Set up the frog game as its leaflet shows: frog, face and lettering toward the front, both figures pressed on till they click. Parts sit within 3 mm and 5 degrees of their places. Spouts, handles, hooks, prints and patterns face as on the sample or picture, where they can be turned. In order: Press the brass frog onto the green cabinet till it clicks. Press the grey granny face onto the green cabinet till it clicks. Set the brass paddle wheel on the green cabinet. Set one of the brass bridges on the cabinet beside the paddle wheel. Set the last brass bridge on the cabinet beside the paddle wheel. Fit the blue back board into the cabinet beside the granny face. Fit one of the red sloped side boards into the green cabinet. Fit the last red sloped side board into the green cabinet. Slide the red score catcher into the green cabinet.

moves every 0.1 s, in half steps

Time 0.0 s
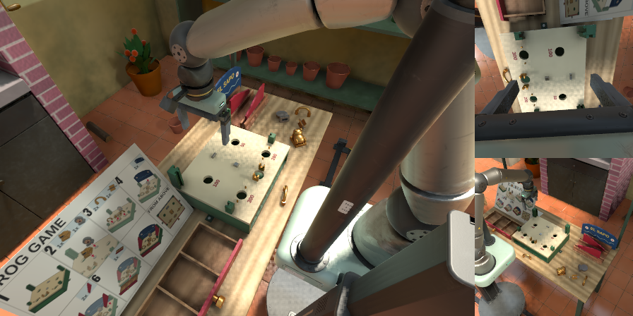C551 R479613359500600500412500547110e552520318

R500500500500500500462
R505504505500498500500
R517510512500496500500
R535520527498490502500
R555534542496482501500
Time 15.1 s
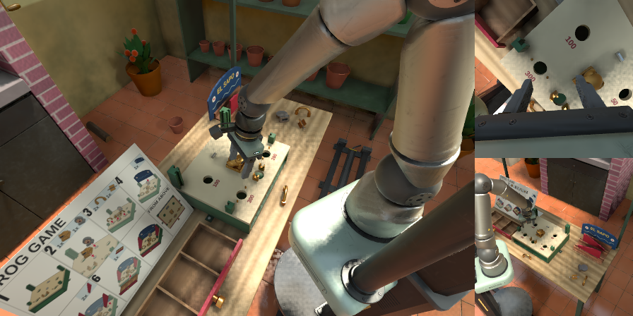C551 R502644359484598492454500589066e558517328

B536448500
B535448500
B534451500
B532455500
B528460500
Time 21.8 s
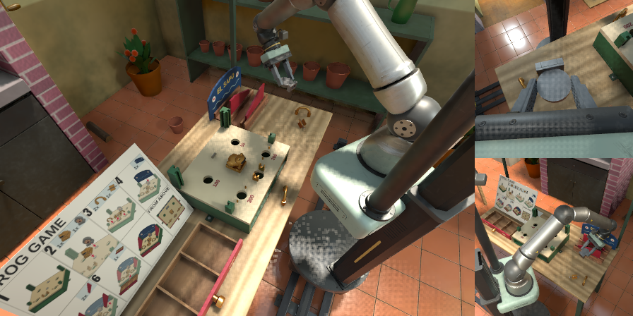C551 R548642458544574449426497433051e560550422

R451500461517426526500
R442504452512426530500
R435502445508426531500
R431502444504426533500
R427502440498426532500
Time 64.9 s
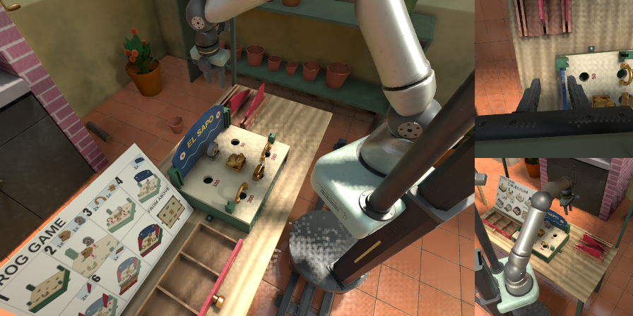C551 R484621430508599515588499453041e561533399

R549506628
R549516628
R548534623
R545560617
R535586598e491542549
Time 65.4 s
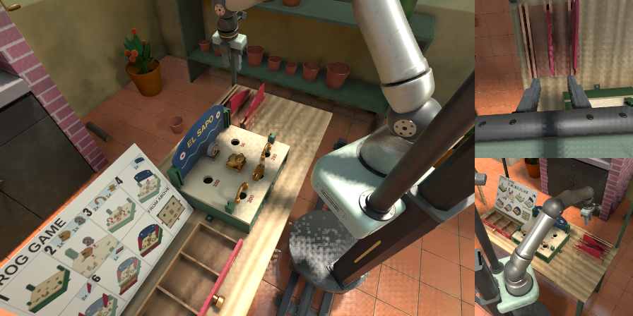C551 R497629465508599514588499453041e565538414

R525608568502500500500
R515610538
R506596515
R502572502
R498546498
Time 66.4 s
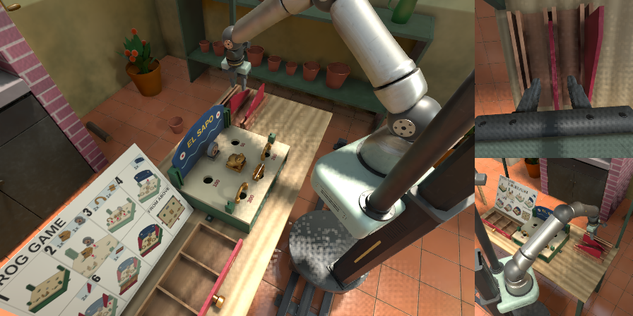C551 R501659475508598515588500453041e559552423

R500524500
R500542498
R500554498
R500552500
R500544500
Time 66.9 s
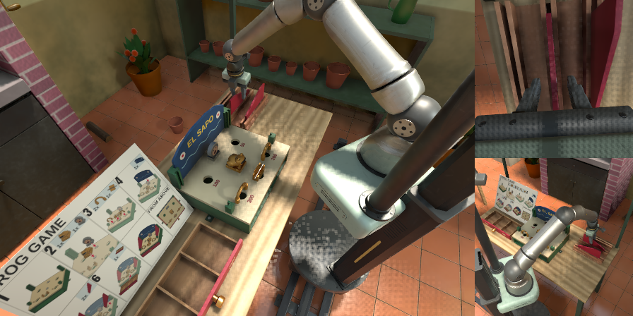C551 R501671475508598515588500453041e556557425

R500530498
R500518500
R500510500
hold
hold
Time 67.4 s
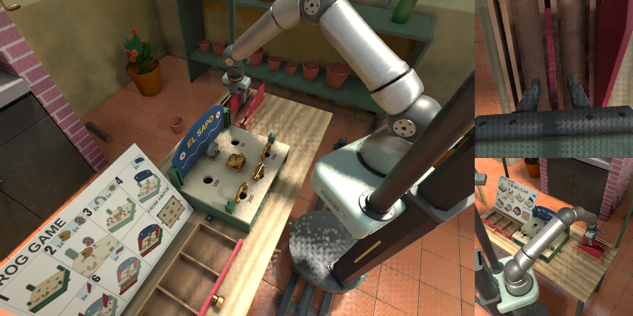C551 R501675475508598515588500453041e554560426

R500498500500500500460
hold
R500500500
hold
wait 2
R500484500
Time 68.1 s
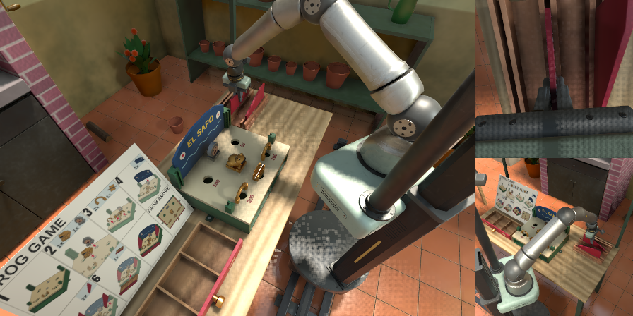C551 R501675475508598515588500453008e554560426

R500462500
R500428500500502500500
R500398500500508500500
R500380500500520500500
R503372496500532500500
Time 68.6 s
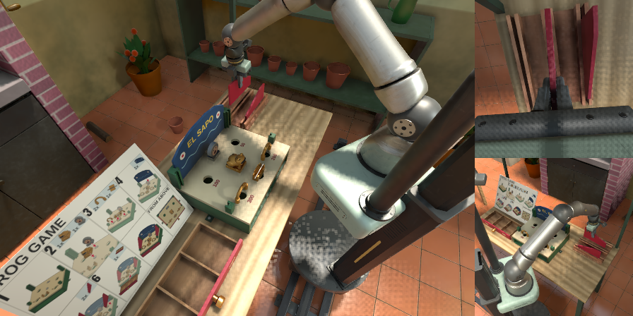C551 R501653475509598515584500446008e560549422

R502372484500548500500
R505378466500564500500
R509404433500570500500
R513434401498572500500
R514464381498572498500
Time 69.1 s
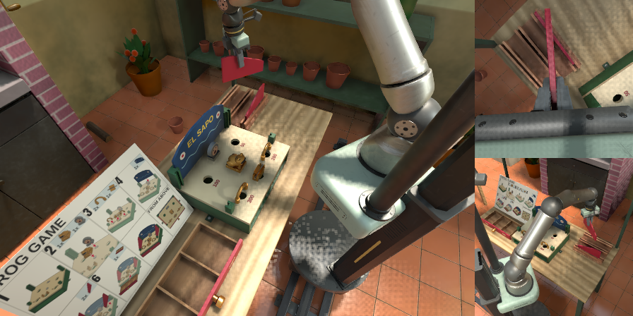C551 R503624460515599507540501408008e565535408

R515488371498572498500
R516498365500574498500
R516500369500572500500
R511508385498566500500
R511518405498556500500
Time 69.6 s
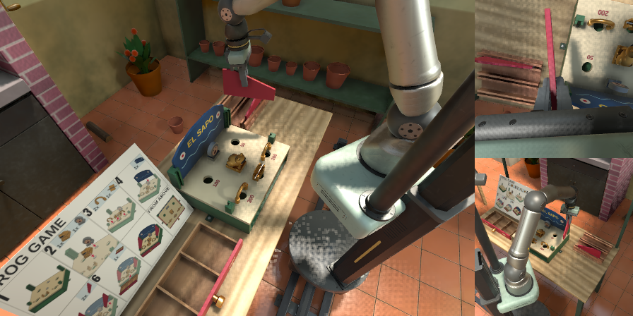C551 R507623425517599496474500404008e570525391

R506536438500540500500
R502548468500526500500
R500546488
R500530498
R500514500500500500500
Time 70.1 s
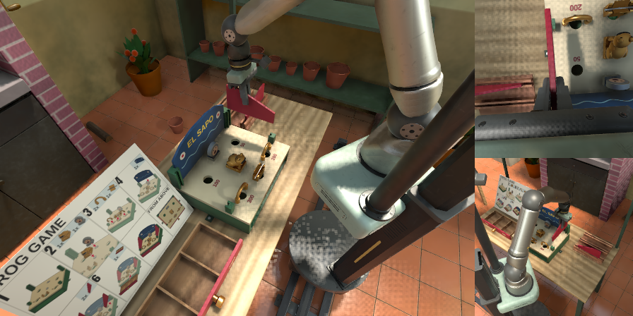C551 R508633416515598492453500412008e568526390

hold
R500500500
hold
R500502500
R498510502
R498520502
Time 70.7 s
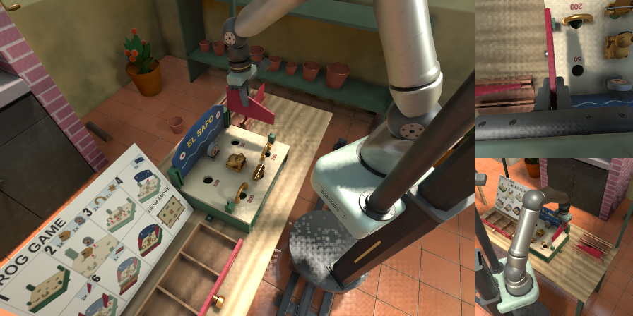C551 R508635416516598492453500412008e567526390

R498530502
R498538502
R498542502
R498540500
R500540500
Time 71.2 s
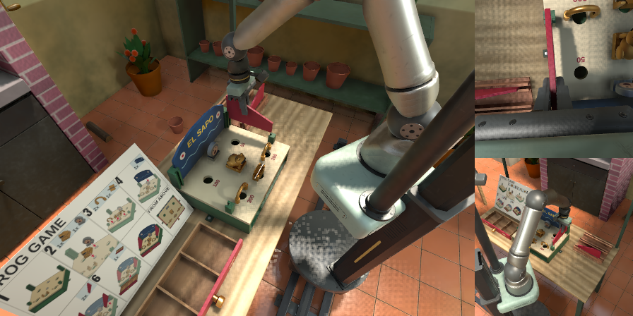C551 R508645417516598492453500412008e562530393

R500540500e479516503
R500540500e479516503
R500534500e483514506
R500526500e487512506
R500516500e491508505
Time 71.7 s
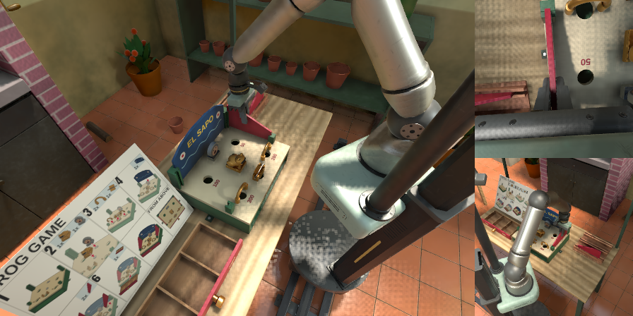C551 R508655417516598492453500412008e557534394

R500508500e496504501
hold
hold
R500500500
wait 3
R500500500500500500521
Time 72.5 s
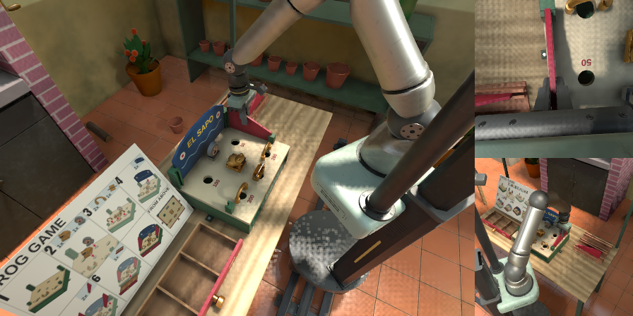C551 R508656417516598492453500412008e557534394

R498500502
hold
R500500500
R500494498
R500478498
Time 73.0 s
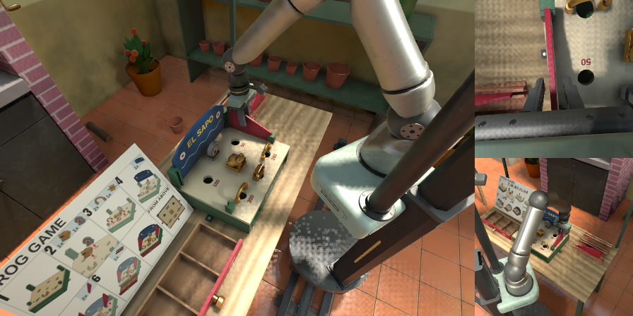C551 R507655417516598492453500412029e557534394

R500458500
R501434504500498500500
R504430517500492502512
R511452542500480502500
R517480569500464502500
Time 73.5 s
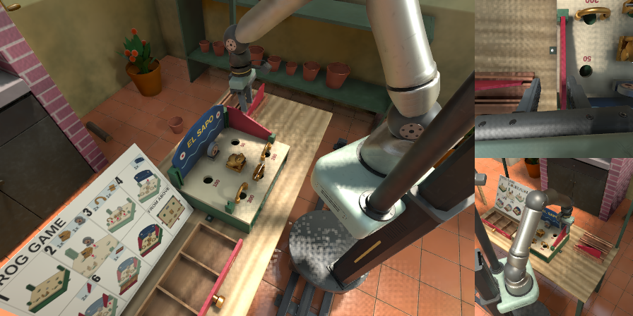C551 R509640423515599494464500407041e565529393

R522494594501446504500
R526498608501434508500
R527502615501428508500
R527504615501426508500
R527508615499424508500
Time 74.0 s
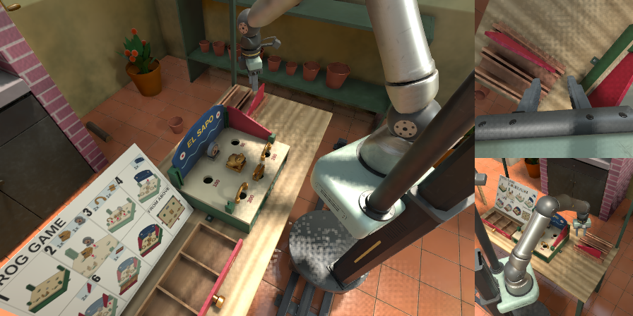C551 R516640453509600502528499404041e570531406

R526522606497424508500
R520546589497424508500
R514564564497428508500
R506570533495436507500
R501560510495448505500
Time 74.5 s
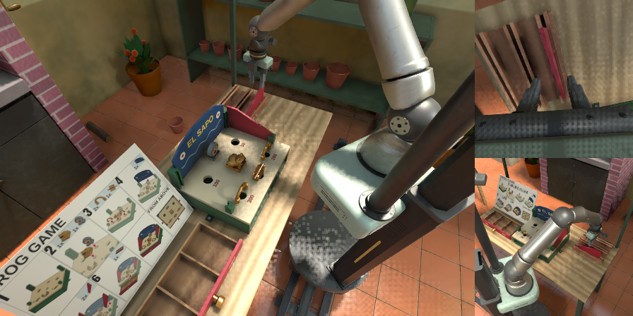C551 R520653471501600501578500438041e575541425

R500538502498466502500
R500518500500482502500
R500506498500492502500
R500500498500498500500
hold
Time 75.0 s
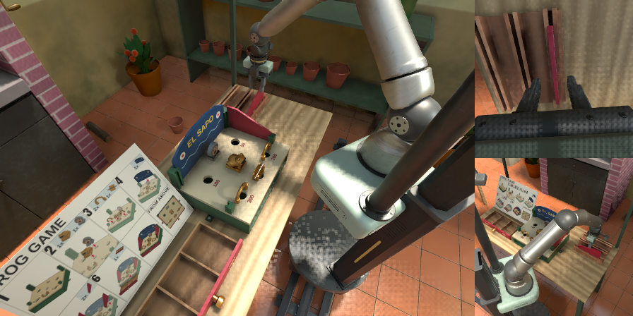C551 R520659471500600500588500453041e576543428

hold
hold
hold
R502500502
hold
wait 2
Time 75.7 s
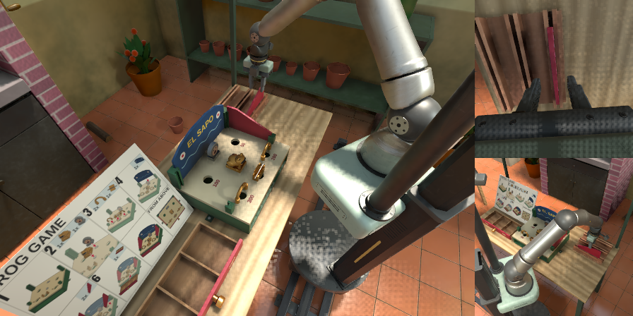C551 R520659472500600500588500453041e576543428

R500510498
R500524498
R500542500
R500554500
R500554500
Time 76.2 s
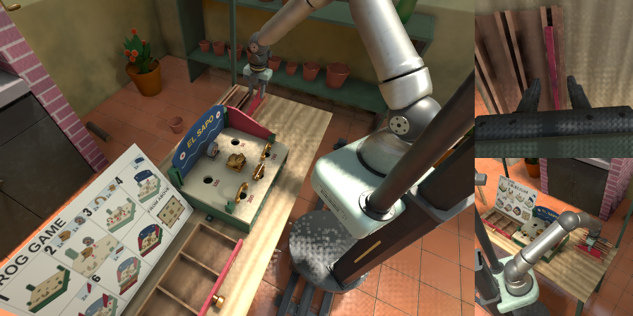C551 R520669472500600500588500453041e574548431

R500544498
R502530500
R502520500
R500508500
hold
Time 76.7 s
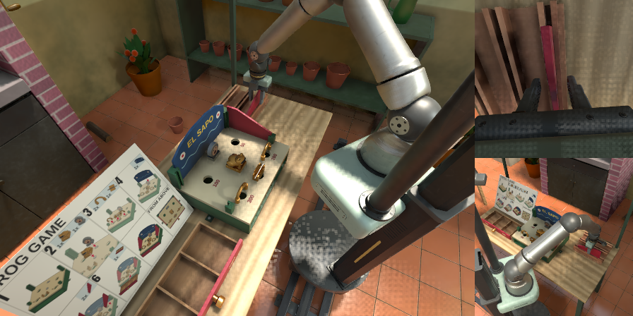C551 R521675471500600500588500453041e572552433

R500500500500500500460
hold
R500502500
hold
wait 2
R500484500
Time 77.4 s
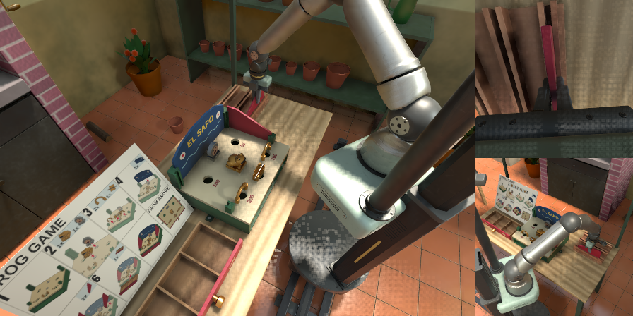C551 R521675471500600500588500453008e572552433

R500462500
R500426500500498500500
R500396500500496500500
R500376500500492500500
R500370500500486500500e532444458
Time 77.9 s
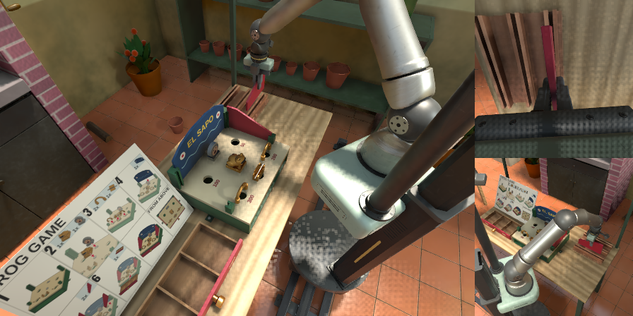C551 R521653471500600500590500456008e578541427

R500368502500478500500e532450458
R498368498500472500500
R494376487498468500500
R488386470498464500500
R477416444500462500500
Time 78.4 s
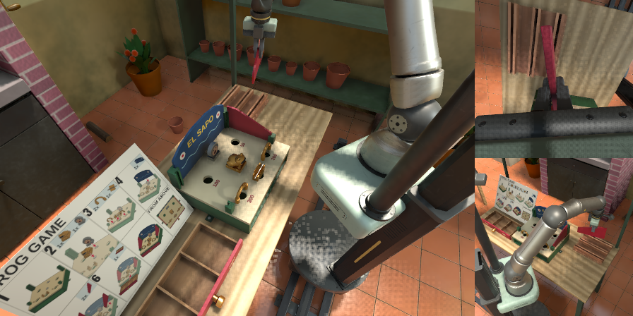C551 R519617468500600500598500482008e587529415

R468446421500462500500
R458474395500462498500
R452492378500462500500
R447500366500462500500
R446500362500462500500
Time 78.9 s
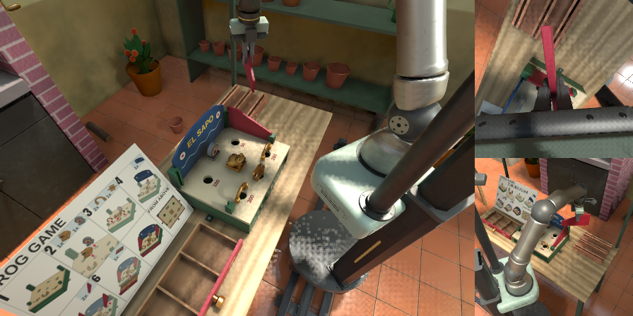C551 R508610438500600500598500520008e586523403

R444500361498462500500
R444500361498462500500
R446502364500462500500
R446500362500462500500
R444500361498462502500
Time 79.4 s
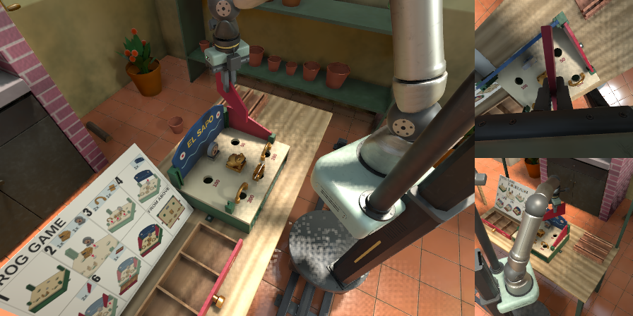C551 R492610399500600501584499554008e578523396

R444500361498462502500
R444500361500462500500
R446500364500464500500
R450510374500466500500
R456522389500470502500
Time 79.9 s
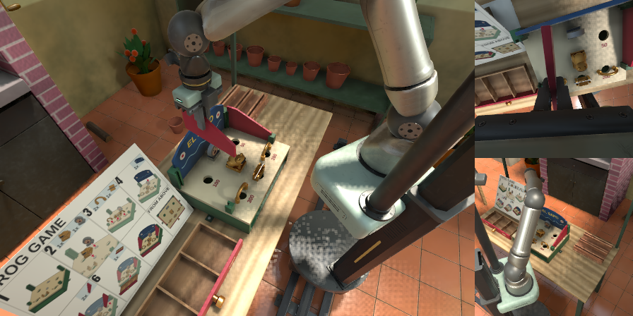C551 R477611362500600500560499580008e560530389

R465546413500476502500
R474568436500482500500
R485578464498488500500
R492576483
R499558496
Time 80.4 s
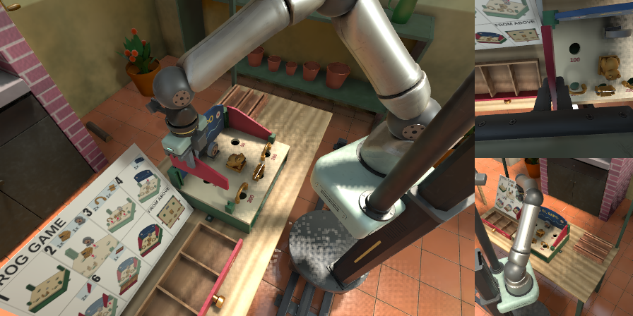C551 R471629346500600500547500588008e547540385

R500534500
R502516502
hold
hold
hold
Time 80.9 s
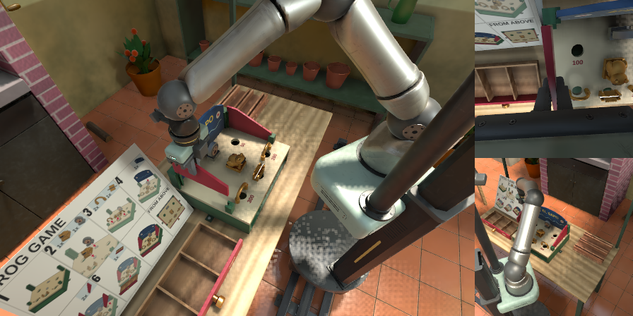C551 R471634346500600500547500588008e545542385

R500508502
R498520502502500500500
R498532502
R498538500
R498542502
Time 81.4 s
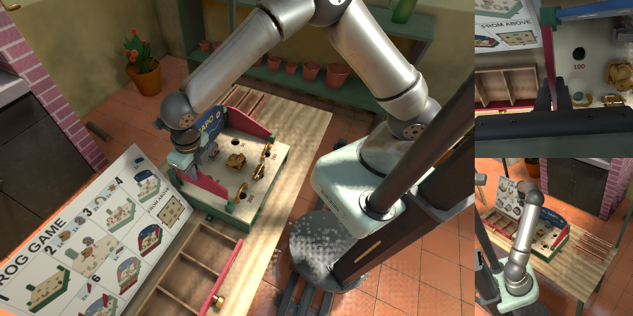C551 R470642346500600501547499588008e543544385

R500542500
R500540500
R500540500
R500536500
R500534500
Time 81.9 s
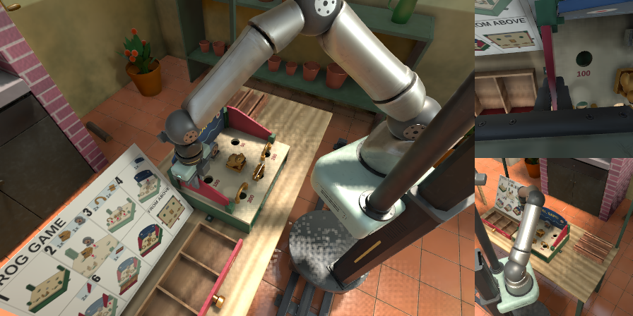C551 R470653346500600501547499588008e539549385

R500526500
R500516500
hold
R500502500
hold
hold
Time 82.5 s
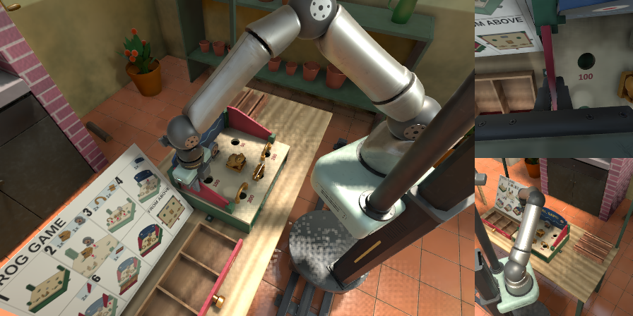C551 R470656347500600500547500588008e538551385

R500500500500500500521
hold
hold
hold
R500492500
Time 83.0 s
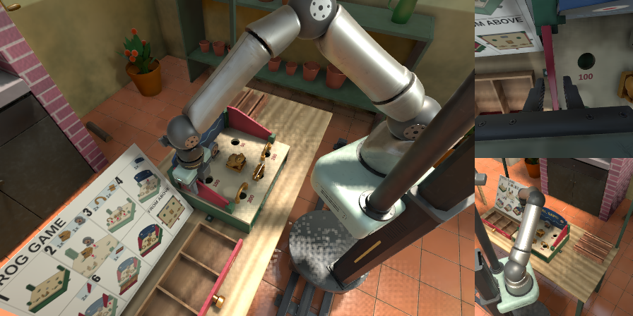C551 R470656347500600500547500588029e538551385

R500478500
R500458500
R500436498
R504436484498500498504
R509458465499500496500
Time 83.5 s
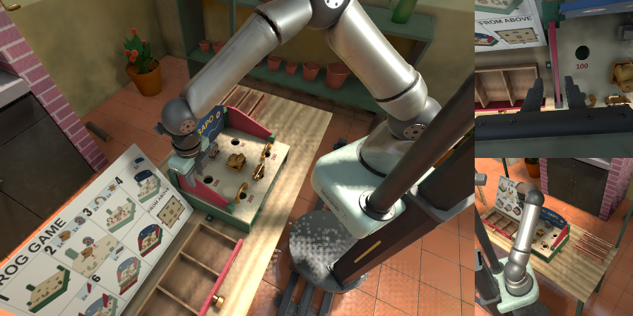C551 R471642344501600500547500588033e542545385

R513480435497500494500
R519492406495500491500
R525502386495502491500
R528512379495502491500
R526526378495500491500
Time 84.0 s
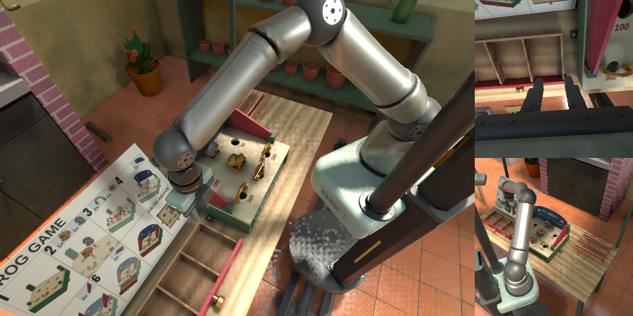C551 R477642315509600496548500588033e538548373

R526548382495500491500
R522570398495502491500
R516588423495502493500
R510594453497500496500
R505584478
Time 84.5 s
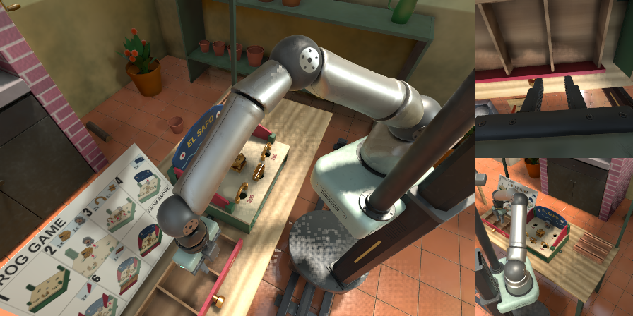C551 R482664294516598492548499588033e528563359

R501562494
R500540500
R500522502
hold
hold
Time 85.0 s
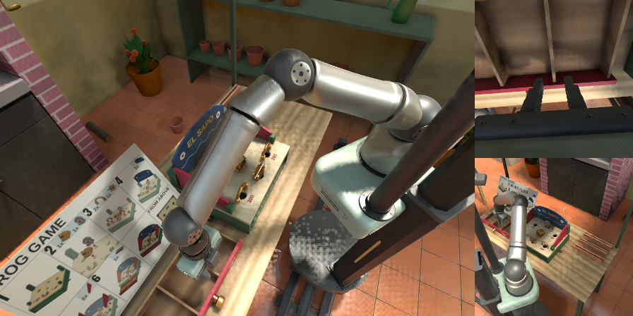C551 R482672294515599492548500588033e526569357

hold
R500508500
R500520500
R500536500
R500546500
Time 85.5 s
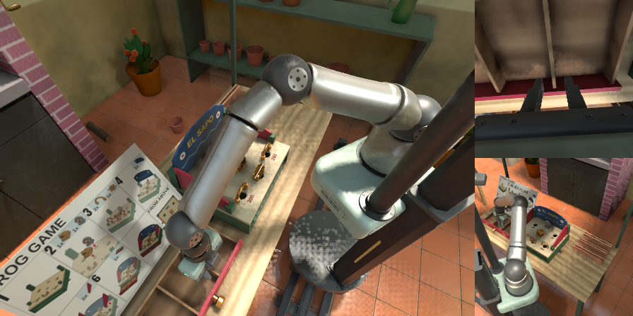C551 R482678294515599492548500588033e525572357

R500544500
R500534500
R500524500
R498516500
R500508500
